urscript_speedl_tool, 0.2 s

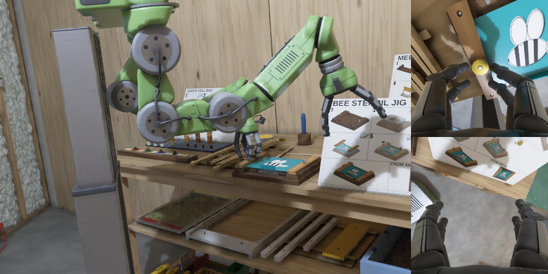R 373 215 1065, 34 94 6, 90 -30 -32, 126, tips 18 -74 147, 18 74 147, -18 74 147, -18 -74 147. L 125 399 1508, 0 100 -1, 49 -1 -87, 37, tips 19 27 146, 18 -26 147, -18 -25 146, -18 26 146. Base. Camera 461, -2 20 98, 100 10 0

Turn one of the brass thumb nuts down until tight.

speedl(in_tool([0.000, 0.000, 0.000, 0.00, 0.00, 0.00]), a=5) # right
rq_move(0) # right
set_thumb([0.000, 0.000, 0.000]) # right
set_index([0.000, 0.000, 0.000]) # right
set_middle([0.000, 0.000, 0.000]) # right
set_ring([0.000, 0.000, 0.000]) # right
speedl(in_tool([0.010, 0.034, -0.003, -0.01, 0.01, -1.98]), a=5) # left
rq_move(179) # left
set_thumb([0.000, 0.000, 0.000]) # left
set_index([0.000, 0.000, 0.000]) # left
set_middle([0.000, 0.000, 0.000]) # left
set_ring([0.000, 0.000, 0.000]) # left
set_base([0.000, 0.000, 0.00])
